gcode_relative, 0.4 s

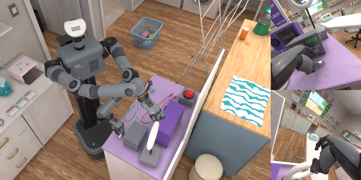R 738 130 1331, 22 11 -97, 97 6 23, 16, tips 17 24 108, 26 69 109, 6 44 75, -13 40 67. L 486 9 878, 30 -9 -95, -78 -60 -19, 2, tips 22 -47 121, 27 -87 125, 6 -44 75, -13 -41 67. Base. Camera 1238 -350 2421, -52 35 -78, 55 83 1

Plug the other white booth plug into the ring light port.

T1 G91 G1 X0.0 Y0.0 Z0.0 A0.0 B0.0 C0.0 S16.0
T2 G91 G1 X2.0 Y-6.9 Z-2.7 A-0.4 B-0.1 C-2.7 S1.5
